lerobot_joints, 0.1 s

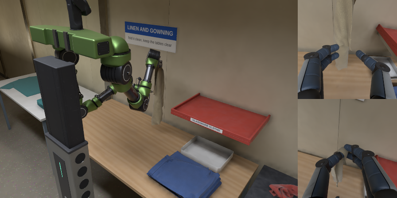R joints -18 36 108 29 -91 77, 724 12 610, 88 9 -47, 24 -93 27, 0, tips 0 -7 145, 12 1 147, -12 2 147. L joints -16 -2 119 42 -53 72, 610 25 426, 90 -14 -41, -11 -99 9, 40, tips 0 29 146, 12 -28 147, -12 -28 147. Torso joints 804. Base. Camera -600 -1007 1107, 69 58 -43, 65 -76 1
{"right_j1.pos": -17.6, "right_j2.pos": 35.6, "right_j3.pos": 107.9, "right_j4.pos": 28.6, "right_j5.pos": -90.7, "right_j6.pos": 76.5, "right_grip.pos": 0, "right_thumb_x.pos": 0.0, "right_thumb_y.pos": -7.3, "right_thumb_z.pos": 145.1, "right_index_x.pos": 11.5, "right_index_y.pos": 0.6, "right_index_z.pos": 146.6, "right_middle_x.pos": -11.5, "right_middle_y.pos": 1.7, "right_middle_z.pos": 146.6, "left_j1.pos": -16.1, "left_j2.pos": -2.0, "left_j3.pos": 119.0, "left_j4.pos": 42.4, "left_j5.pos": -53.1, "left_j6.pos": 71.7, "left_grip.pos": 32, "left_thumb_x.pos": 0.0, "left_thumb_y.pos": 29.5, "left_thumb_z.pos": 145.5, "left_index_x.pos": 11.5, "left_index_y.pos": -28.2, "left_index_z.pos": 146.5, "left_middle_x.pos": -11.5, "left_middle_y.pos": -27.9, "left_middle_z.pos": 146.8, "t1.pos": 803.9, "forward.pos": 0.0, "left.pos": 0.0, "turn_left.pos": 0.0}

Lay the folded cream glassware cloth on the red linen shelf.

{"right_j1.pos": -17.7, "right_j2.pos": 35.6, "right_j3.pos": 107.9, "right_j4.pos": 28.6, "right_j5.pos": -90.7, "right_j6.pos": 76.5, "right_grip.pos": 0, "right_thumb_x.pos": 0.0, "right_thumb_y.pos": 19.9, "right_thumb_z.pos": 128.3, "right_index_x.pos": 11.5, "right_index_y.pos": -21.5, "right_index_z.pos": 133.7, "right_middle_x.pos": -11.5, "right_middle_y.pos": -20.3, "right_middle_z.pos": 133.6, "left_j1.pos": -16.1, "left_j2.pos": 0.6, "left_j3.pos": 115.4, "left_j4.pos": 42.7, "left_j5.pos": -51.8, "left_j6.pos": 71.6, "left_grip.pos": 32, "left_thumb_x.pos": 0.0, "left_thumb_y.pos": 30.1, "left_thumb_z.pos": 145.5, "left_index_x.pos": 11.5, "left_index_y.pos": -28.2, "left_index_z.pos": 146.5, "left_middle_x.pos": -11.5, "left_middle_y.pos": -27.8, "left_middle_z.pos": 146.7, "t1.pos": 803.9, "forward.pos": -0.1, "left.pos": 0.0, "turn_left.pos": 0.0}
